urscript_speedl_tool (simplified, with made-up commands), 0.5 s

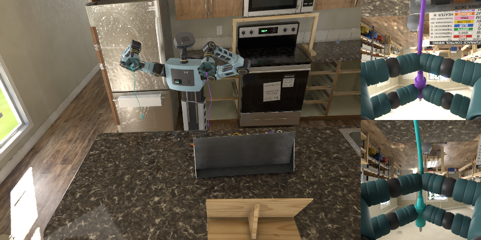R -393 661 1706, -8 58 -81, 100 0 -10, 0, tips 19 -4 108, 19 6 108, -19 9 107, -19 -10 107. L 111 664 1515, -16 57 -80, 98 1 -19, 0, tips 19 4 107, 19 -6 108, -19 -9 108, -19 9 107. Base. Camera 1146, -5 54 84, 100 8 0

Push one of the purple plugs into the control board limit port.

right: speedl(in_tool([0.000, -0.001, 0.000, 0.00, 0.00, 0.00]), a=5)
right: rq_move(254)
right: set_thumb([0.000, 0.000, 0.000])
right: set_index([0.000, 0.000, 0.000])
right: set_middle([0.000, 0.000, 0.000])
right: set_ring([0.000, 0.000, 0.000])
left: speedl(in_tool([0.000, -0.001, 0.000, 0.00, 0.00, 0.00]), a=5)
left: rq_move(255)
left: set_thumb([0.000, 0.000, 0.000])
left: set_index([0.000, 0.000, 0.000])
left: set_middle([0.000, 0.000, 0.000])
left: set_ring([0.000, 0.000, 0.000])
set_base([0.028, 0.006, 0.000])
